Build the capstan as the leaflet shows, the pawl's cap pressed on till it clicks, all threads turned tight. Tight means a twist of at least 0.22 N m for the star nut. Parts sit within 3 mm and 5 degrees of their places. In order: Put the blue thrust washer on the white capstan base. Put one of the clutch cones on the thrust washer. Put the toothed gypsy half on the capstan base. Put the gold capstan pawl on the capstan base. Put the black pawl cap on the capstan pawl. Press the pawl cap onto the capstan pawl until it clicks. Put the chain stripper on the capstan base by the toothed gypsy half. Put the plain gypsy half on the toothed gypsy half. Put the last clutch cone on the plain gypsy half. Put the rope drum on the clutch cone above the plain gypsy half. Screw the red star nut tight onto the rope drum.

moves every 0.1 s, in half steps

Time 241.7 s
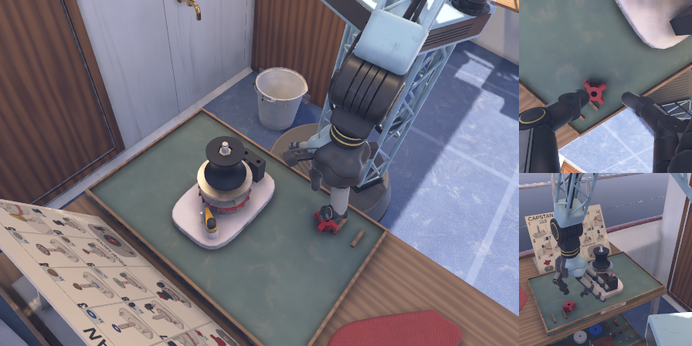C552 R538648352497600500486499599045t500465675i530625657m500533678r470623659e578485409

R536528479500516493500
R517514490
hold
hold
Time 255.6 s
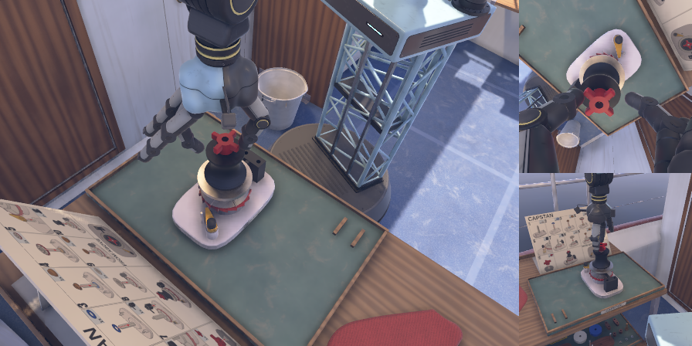C552 R487615358500600500401500484059t500456676i530624657m500539678r470619662e541475433

R477500453498476499500
R464500461498476499500t500501500
R457502475500476500500t500503500
R455502488500476500500
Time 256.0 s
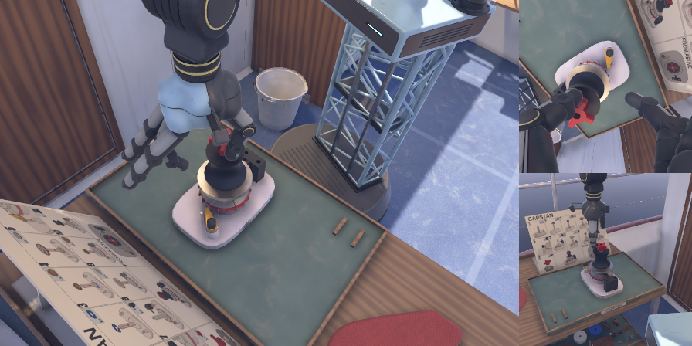C552 R480615351500600501406500467061t500455676i530624657m500539678r470619662e536480429

R458500505498476499500t500504500
R461500517497476501500t500505500
R473500532499476502500
R487500540500476500500t500504500
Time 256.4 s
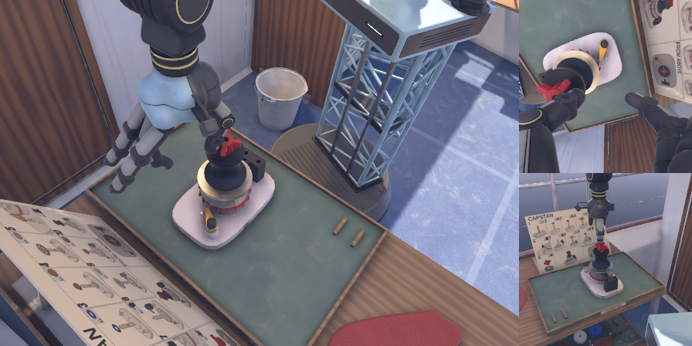C552 R473615354500600500413500451056t500460676i530624657m500539678r470619662e530482431

R502500543500476500500
R518500541500476500500
R533500533500476500500
R545500523500474500500t500497500
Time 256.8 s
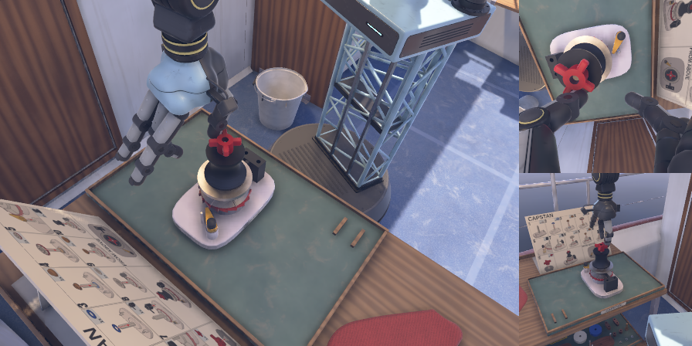C552 R477615362500600500422500437053t500462676i530624657m500539678r470619662e531478437

R552500509500474500500t500496500
R556500497500476500500t500495500
R554500479500476500500
R547500467500476500500t500496500
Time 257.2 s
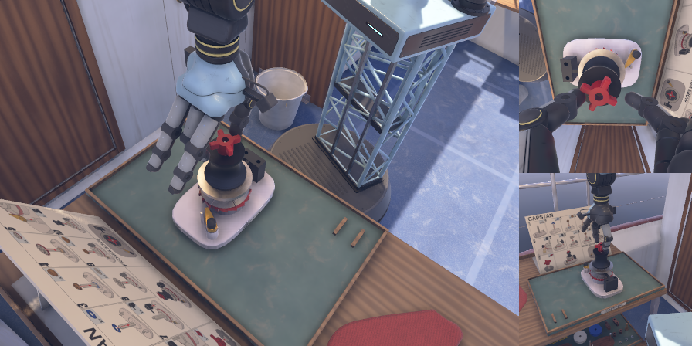C552 R488615360500600500435499424057t500458676i530624657m500539678r470619662e534475438

R533500455501476498500
R521500449501478498500
R503500449500478500500
R492500451500476500500t500502500
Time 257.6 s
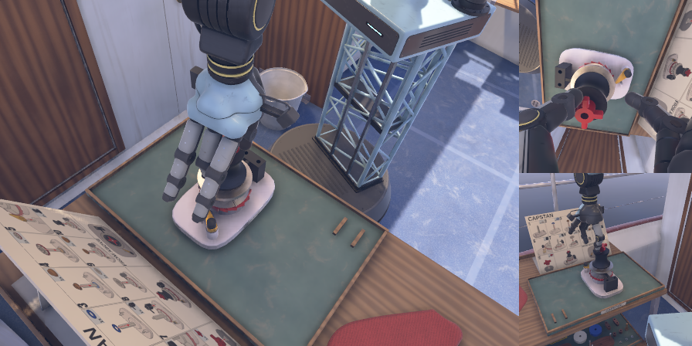C552 R491615350500600501449500414061t500455676i530624657m500539678r470619662e534478434

R478500461498476499500
R465502469498476499500t500504500
R460502487497476501500
R458500501499476502500t500504500
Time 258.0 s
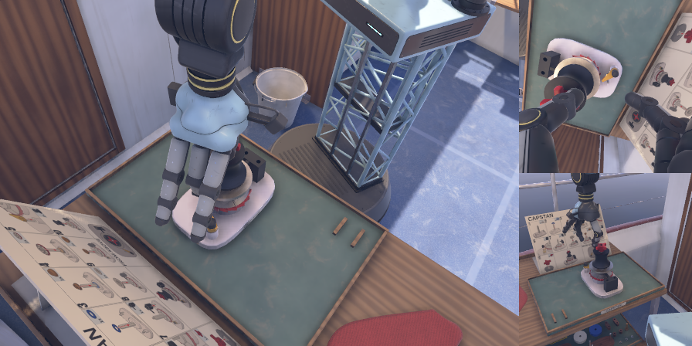C552 R485616345500600500465500406059t500457676i530625657m500539678r470619662e529482431

R463500518500476500500t500504500
R470500530500476500500
R483500542500474500500
R499498548500474500500t500499500
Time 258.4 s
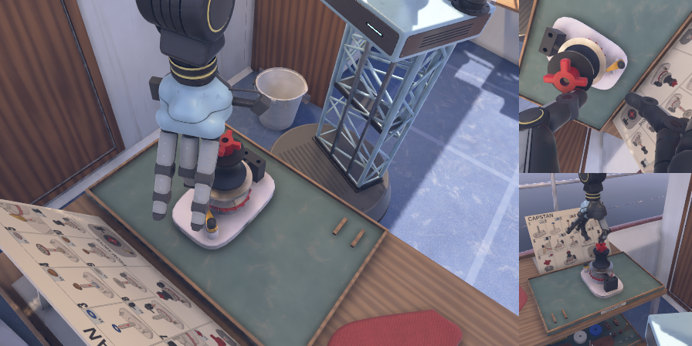C552 R480615351500600500482500402054t500462676i530625657m500539678r470619662e525482435

R516500547500476500500
R528502544500476500500t500497500
R543500537500476500500t500496500
R548500526500476500500t500495500
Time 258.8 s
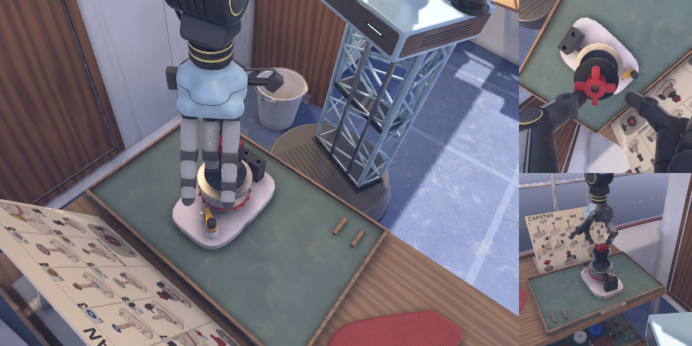C552 R486616359500600500499500400055t500460676i530625657m500539678r470619662e526477441

R543500512500476500500
R528500505500476500500t500497500
R507500507501476498500t500498500
R494498513501478498500
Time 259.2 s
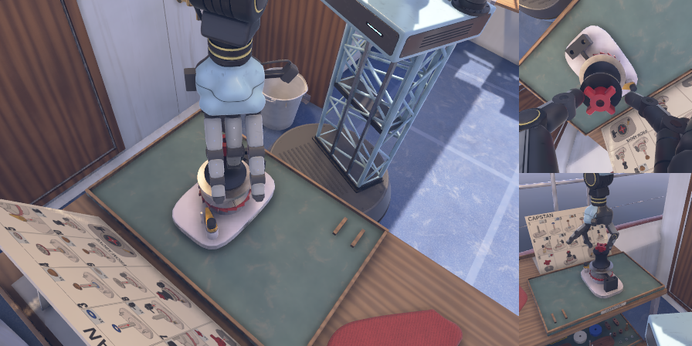C552 R490616361500600500517500401059t500457676i530625657m500539678r470619662e528475444

R489498512498486499500t500501500
Rt500502500
R500500500500500500500
Rt500502500
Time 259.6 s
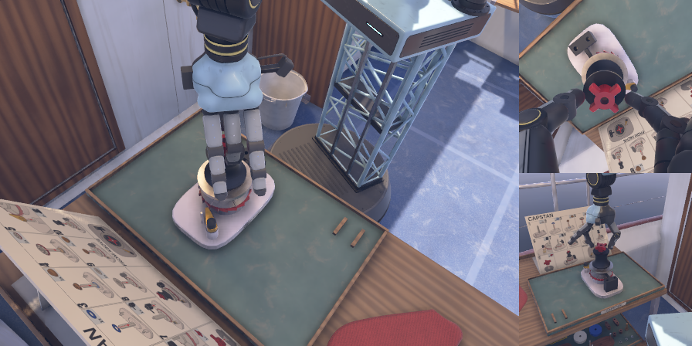C552 R489616362500600500521500402058t500458676i530625657m500539678r470619662e527475445

Rm500498500
R499500502t500504500m500495500
R499502502t500505500m500495500
R499504502m500495500
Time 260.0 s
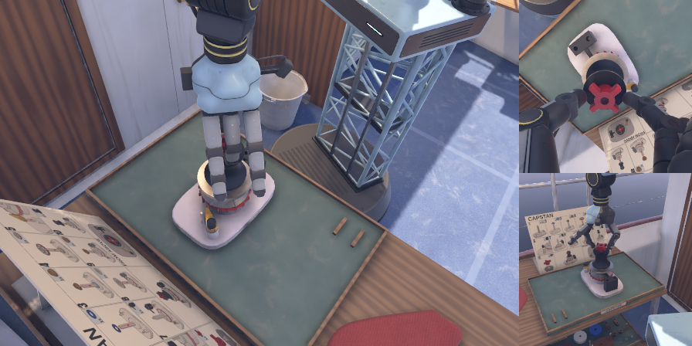C552 R489616362500600500521500402050t500461676i530625657m500535678r470619662e527475445

Rt500505500m500495500
Rt500505500m500495500
Rt500505500m500495500
Rt500505500m500495500
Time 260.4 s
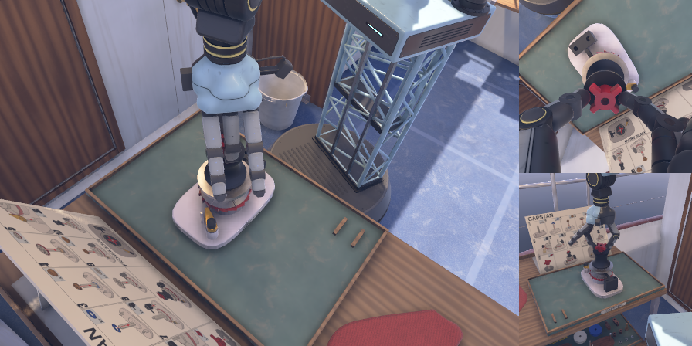C552 R489616362500600500521500402039t500467676i530625657m500529678r470619662e526475445

Rt500505500m500495500
Rt500505500m500495500
R500500500500506500500t500505500m500495500
R500500500500538500500t500505500m500495500
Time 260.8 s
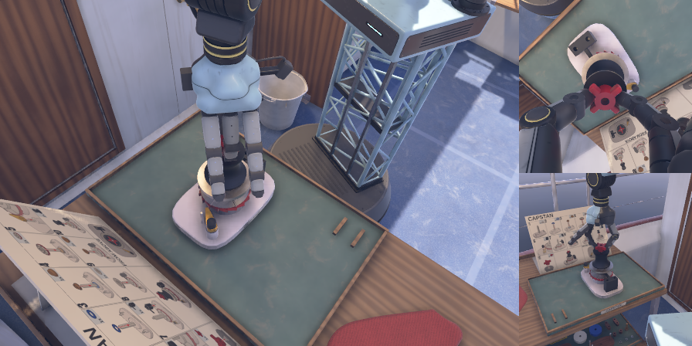C552 R489616362500600500517500401028t500472676i530625657m500524678r470619662e527475445

R501500498500574500500t500505500m500499500
R501500498500594500500t500502499m500495498
R501502498500598500500t500509497i500495504m500484494r500503497
R498502499502600501500t500516494i500493506m500473489r500499501
